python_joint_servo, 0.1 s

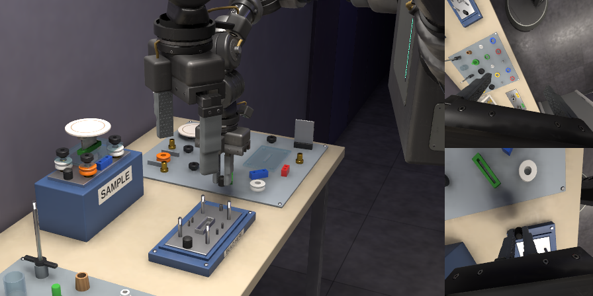R joints 84 30 -112 107 -67 -12 91, 459 -220 66, 0 0 -100, -96 27 0, 16. L joints 147 47 -133 123 -74 32 -166, 420 360 400, 0 0 -100, -61 79 0, 110. Torso joints 895. Camera 267 1093 728, 13 -90 -41, -99 -15 1
right.servo_j([1.466, 0.528, -1.963, 1.860, -1.169, -0.210, 1.581])
right.gripper.move(0.016)
left.servo_j([2.569, 0.826, -2.314, 2.143, -1.287, 0.556, -2.903])
left.gripper.move(0.110)
torso.move(0.895)

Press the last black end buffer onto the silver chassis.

right.servo_j([1.447, 0.410, -1.933, 1.845, -1.201, -0.217, 1.688])
right.gripper.move(0.009)
left.servo_j([2.569, 0.825, -2.313, 2.145, -1.287, 0.556, -2.900])
